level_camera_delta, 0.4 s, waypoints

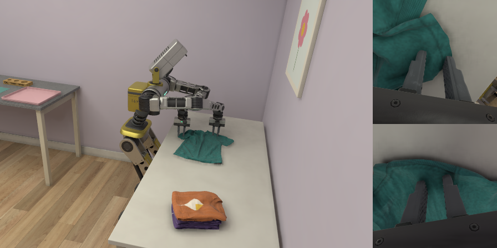R 287 936 1917, 1 100 0, 100 -1 -9, 22. L 41 936 1873, 0 100 -1, -100 0 4, 24. Base. Camera 1735, 3 41 91, 100 -8 0

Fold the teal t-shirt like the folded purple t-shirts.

R500503500 L500505500500500500504 B500500500
